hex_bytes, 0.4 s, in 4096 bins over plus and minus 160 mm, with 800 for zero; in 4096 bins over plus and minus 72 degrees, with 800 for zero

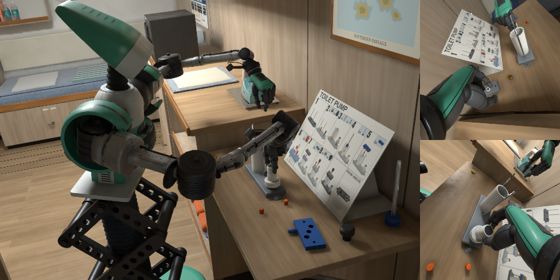R 143 652 1144, 0 100 -1, -13 0 99, 23, tips 15 26 125, 24 65 126, 6 63 125, -10 43 55, -22 42 51. L 155 576 1498, -1 100 0, -56 0 83, 11, tips 15 -28 124, 15 -66 126, 6 -44 74, -10 -40 66, -22 -39 60. Base. Camera 1550, -4 42 91, 100 10 0

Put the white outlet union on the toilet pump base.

7FA7EF806800801C81EA18008008008008008008018147FE800800800800800800800800800800800800E09800800800800800800800800800800800800800800800800800800
